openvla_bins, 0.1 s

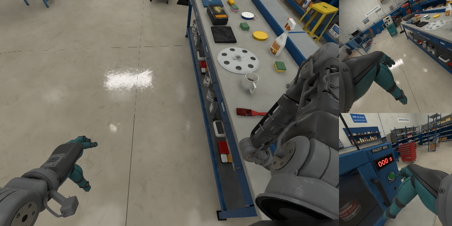R 510 226 699, 73 13 67, 44 67 -60, 96, tips 15 -16 120, 21 110 122, 4 111 123, -13 111 119. L -221 143 454, 9 46 88, 10 88 -47, 96, tips 15 12 123, 21 -106 124, 4 -106 125, -13 -107 122. Base. Camera 1795, 0 -55 -83

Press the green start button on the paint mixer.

133 129 130 128 128 128 255 128 128 128 128 128 128 128 128 128 128 128 128 128 128 128 128 128 128 255 128 128 128 128 128 128 128 128 128 128 128 128 128 128 128
